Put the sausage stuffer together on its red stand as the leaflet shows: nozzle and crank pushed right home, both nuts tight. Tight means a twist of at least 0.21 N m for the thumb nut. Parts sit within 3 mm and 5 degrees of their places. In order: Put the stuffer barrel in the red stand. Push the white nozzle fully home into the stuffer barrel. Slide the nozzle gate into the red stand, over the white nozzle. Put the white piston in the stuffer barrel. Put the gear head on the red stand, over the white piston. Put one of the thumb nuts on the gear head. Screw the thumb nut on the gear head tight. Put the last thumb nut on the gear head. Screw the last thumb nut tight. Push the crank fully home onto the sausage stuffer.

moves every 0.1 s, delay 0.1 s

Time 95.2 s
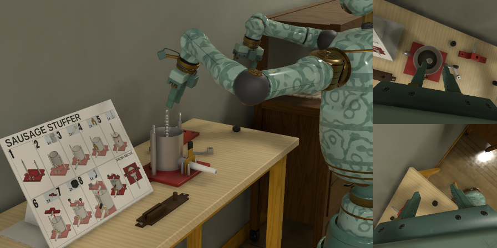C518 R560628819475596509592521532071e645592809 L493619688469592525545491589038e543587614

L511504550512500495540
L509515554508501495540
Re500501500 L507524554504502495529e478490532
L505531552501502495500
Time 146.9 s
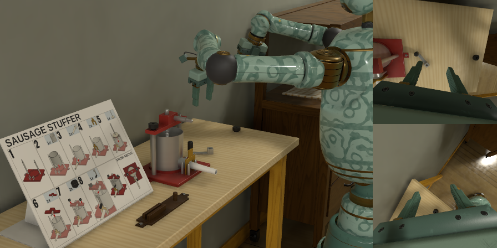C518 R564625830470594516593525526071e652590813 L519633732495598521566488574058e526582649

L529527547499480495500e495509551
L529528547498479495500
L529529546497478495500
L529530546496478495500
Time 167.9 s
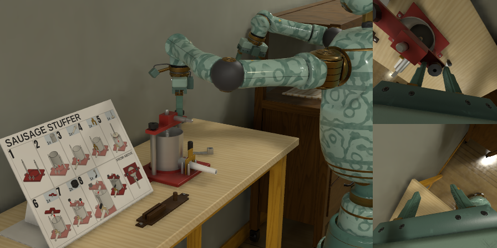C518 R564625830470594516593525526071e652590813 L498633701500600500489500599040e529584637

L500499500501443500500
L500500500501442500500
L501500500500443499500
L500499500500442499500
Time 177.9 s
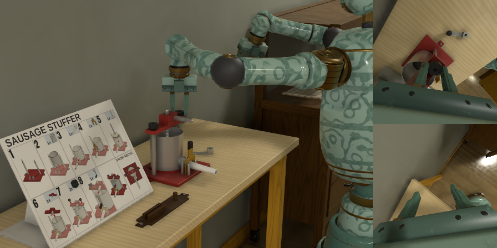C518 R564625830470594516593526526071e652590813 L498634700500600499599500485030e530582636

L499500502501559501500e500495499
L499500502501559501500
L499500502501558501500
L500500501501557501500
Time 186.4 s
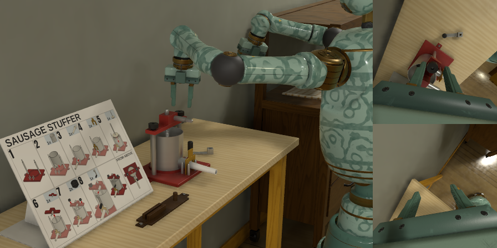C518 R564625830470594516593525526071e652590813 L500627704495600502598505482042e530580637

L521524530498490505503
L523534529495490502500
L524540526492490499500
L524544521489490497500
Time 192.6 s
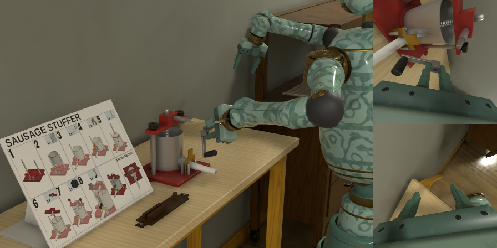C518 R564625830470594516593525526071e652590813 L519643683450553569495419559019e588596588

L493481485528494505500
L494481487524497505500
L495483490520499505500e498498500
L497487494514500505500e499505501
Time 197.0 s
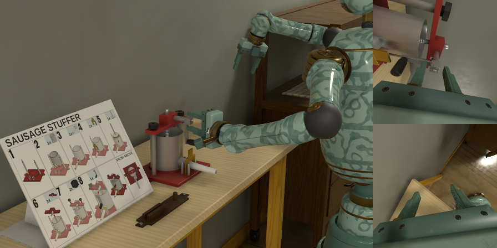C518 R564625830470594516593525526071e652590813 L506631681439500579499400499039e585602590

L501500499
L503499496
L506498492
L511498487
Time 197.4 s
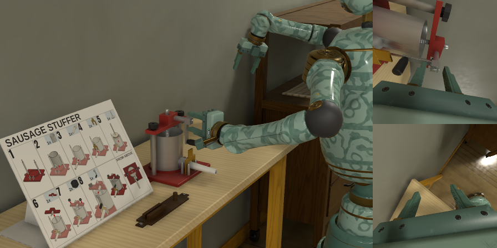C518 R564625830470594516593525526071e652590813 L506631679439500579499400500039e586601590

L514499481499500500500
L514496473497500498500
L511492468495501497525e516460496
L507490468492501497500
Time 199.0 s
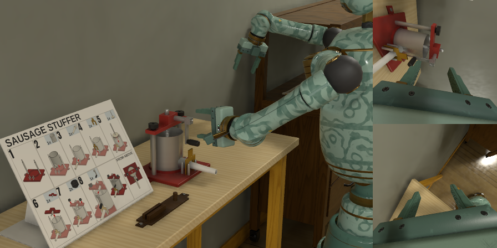C518 R564625830470594516593525526071e652590813 L512626658441517579493402516064e594573588

hold
hold
hold
hold
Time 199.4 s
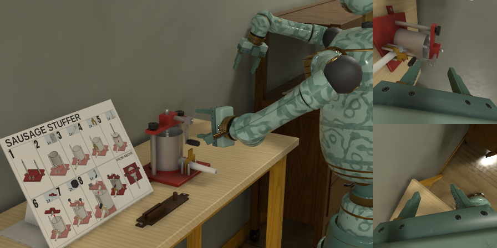C518 R564625830470594516593525526071e652590813 L512626658441517579493402516064e594573588

done
